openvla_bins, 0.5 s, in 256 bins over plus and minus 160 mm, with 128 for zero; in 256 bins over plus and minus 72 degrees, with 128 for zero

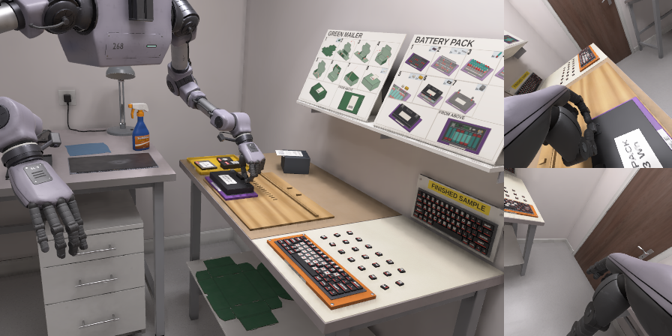R -350 121 764, -6 95 32, 82 23 -53, 96, tips 15 -12 123, 26 105 124, 5 106 125, -16 106 122, -40 102 103. L -13 46 1544, -4 96 29, -56 -26 79, 2, tips 15 -33 109, 22 -56 110, 5 -45 65, -12 -43 57, -28 -39 52. Base. Camera 593, 6 -95 -32

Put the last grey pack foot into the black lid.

128 128 128 128 128 128 255 128 128 128 128 128 128 128 128 128 128 128 128 128 128 128 128 135 129 127 127 129 0 128 128 128 128 128 128 128 128 128 128 128 128 128 128 128 128 128 128
